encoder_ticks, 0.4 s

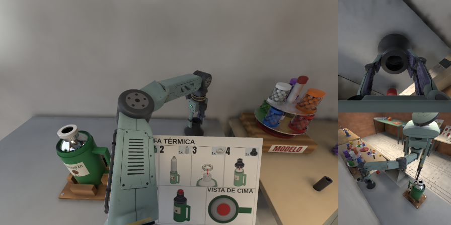R joints 12 108 105 66 67 85 -80, 683 -444 81, 0 0 -100, 10 -99 0, 58. Torso joints 607. Base. Camera 233 -42 573, 71 -38 -59, -47 -88 0
2187,3275,3239,2795,2815,3013,1132,58,607,0,0,2048

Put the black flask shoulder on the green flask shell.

2068,3322,3099,2971,2933,2941,990,49,609,0,0,2048
